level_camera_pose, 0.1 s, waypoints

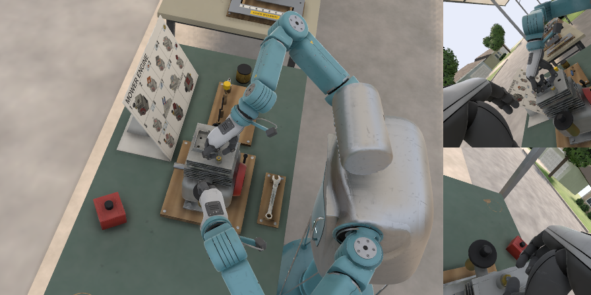R 92 1148 799, -3 100 -1, -90 -3 -44, 9, tips 17 29 106, 18 63 107, 6 43 73. L 62 1041 565, -8 94 33, 22 34 -91, 82, tips 15 2 125, 21 -96 126, 4 -96 125. Base. Camera 2169, 7 81 58, 100 -9 0
R523787450497600499410497456009t500500500i500500500m500500500 L516760391492594533522534409082t500500500i500500500m500500500 B500500500

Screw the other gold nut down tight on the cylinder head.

R523787450497600498418497443010t501500500i500502500m500500501 Lm500499500
